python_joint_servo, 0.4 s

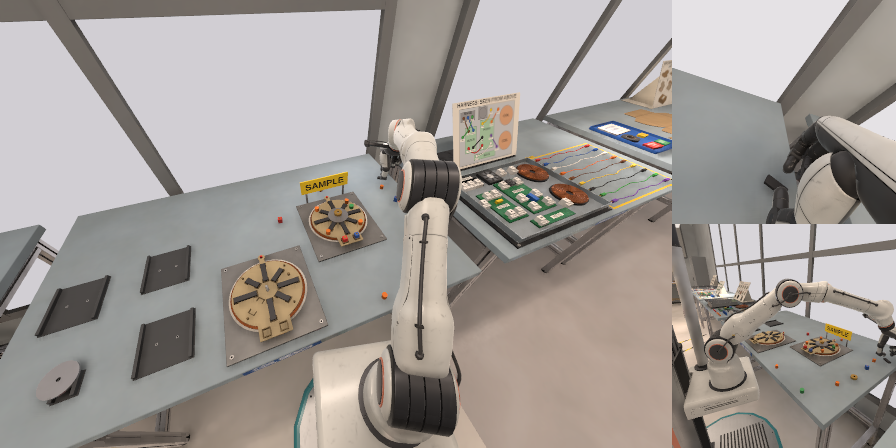R joints 15 46 60 -11 43 -10, 859 -192 28, 0 2 -100, 96 -28 -1, 12, tips 25 43 154, 25 91 157, 9 62 105, -14 57 94, -30 55 84. Torso joints 424. Base. Head -8 47. Camera 22 144 631, 68 -10 -73, -14 -99 0
arm.servo_j([0.264, 0.808, 1.052, -0.189, 0.742, -0.170])
arm.gripper.move(0.012)
arm.move_thumb(0.025, 0.043, 0.154)
arm.move_index(0.025, 0.091, 0.157)
arm.move_middle(0.009, 0.062, 0.105)
arm.move_ring(-0.014, 0.057, 0.094)
arm.move_little(-0.030, 0.055, 0.084)
torso.move(0.424)
base.move(0.000, 0.000, 0.000)
head.move(-0.140, 0.819)

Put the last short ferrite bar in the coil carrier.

arm.servo_j([0.255, 0.815, 1.053, -0.282, 0.726, -0.035])
arm.move_index(0.025, 0.090, 0.157)
arm.move_middle(0.009, 0.062, 0.106)
arm.move_ring(-0.014, 0.057, 0.093)
head.move(-0.138, 0.820)
